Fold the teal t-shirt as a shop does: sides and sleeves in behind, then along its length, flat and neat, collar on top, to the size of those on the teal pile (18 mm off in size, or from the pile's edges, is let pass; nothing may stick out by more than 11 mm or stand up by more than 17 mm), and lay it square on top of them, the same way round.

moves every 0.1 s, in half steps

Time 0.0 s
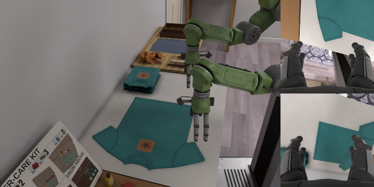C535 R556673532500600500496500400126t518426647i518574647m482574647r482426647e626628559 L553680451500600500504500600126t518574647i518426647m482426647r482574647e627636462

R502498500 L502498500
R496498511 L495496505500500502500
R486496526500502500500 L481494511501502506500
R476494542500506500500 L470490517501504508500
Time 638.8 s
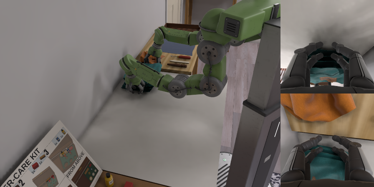C535 R506718651470595509591531474026t518479647i518521646m482521646r482479647e589647602 L484721579512593535404502528022t518519647i518481647m482481647r482519647e543676519

R499498494500502500500
L503498504
hold
hold
Rr500501500 L505496503500502500500
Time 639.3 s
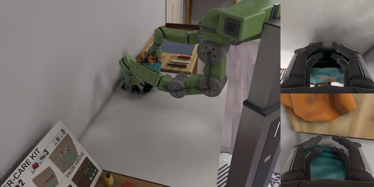C535 R506718651471595509591531473026t518479647i518521646m482521646r482479647e588646603 L483721579512593535404502528022t518519647i518481647m482481647r482519647e542676519

hold
hold
Rm500499500
R505500493
Rr500500499 L507498503
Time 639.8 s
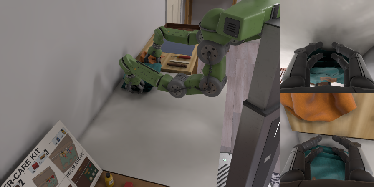C535 R506718651470595509591531473026t518479647i518521646m482521646r482479647e588646602 L484721579512593535404502528022t518519647i518481647m482481647r482520647e542676519

R507500491 L509498503
R509500491 L509498503
R511500490 L510498500r500498500
R511500490 L512498500
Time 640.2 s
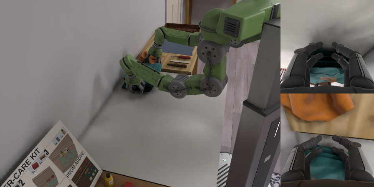C535 R507718651471595509591531474026t518479647i518521646m482520646r482479646e590650602 L485721579512593535404502528022t518519647i518481647m482481647r482521647e543676519

R511500490 L512498500r500497500
R511500490 L514500500r500497499
R512500488r500500501 L514500500r500496499
R513500490m500500501 L514498500
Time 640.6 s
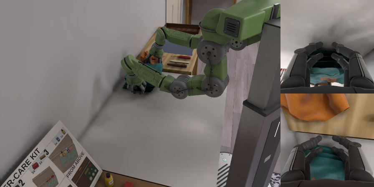C535 R509718650470595509591531474026t518479647i518521646m482520646r482479646e592654600 L486721578512593535404502528022t518519647i518481647m482481647r482520647e545677518

R513500490r500500501 L516498498
R513500490 L516498498
R513500490m500501500 L514498498
R513502490 L512498500
